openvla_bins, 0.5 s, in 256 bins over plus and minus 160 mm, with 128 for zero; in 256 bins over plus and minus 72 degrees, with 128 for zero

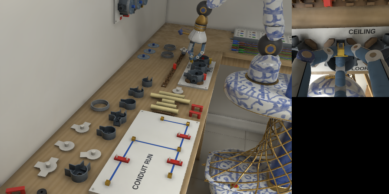R 243 -205 1566, -14 85 50, 75 -24 62, 6, tips 0 -12 145, 12 7 146, -6 3 145. Base. Camera 655, 5 -87 -49

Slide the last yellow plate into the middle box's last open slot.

127 139 134 128 129 128 0 128 128 128 128 128 128 128 128 128 128 128 128
